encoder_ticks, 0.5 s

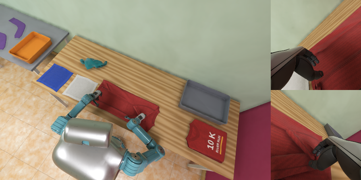R joints 37 35 -67 121 -4 -101 89, 431 -174 40, 12 -6 -99, 90 -42 14, 26, tips 15 26 124, 21 67 126, 4 68 125. L joints 3 25 -7 130 10 -84 25, 425 269 72, 5 1 -100, -100 -8 -5, 29, tips 15 -25 124, 21 -69 126, 4 -69 125. Torso joints 321. Base. Camera 77 -178 1296, 43 13 -90, 44 -90 8
2470,2448,1283,3427,2008,901,3065,26,15,26,124,21,67,126,4,68,125,2082,2334,1973,3529,2166,1093,2330,29,15,-25,124,21,-69,126,4,-69,125,321,0,0,2048

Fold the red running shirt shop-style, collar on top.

2490,2433,1280,3452,2019,856,3061,26,15,26,124,21,68,125,4,67,125,2082,2334,1973,3528,2166,1093,2330,29,15,-24,125,21,-69,126,4,-69,125,322,0,0,2048
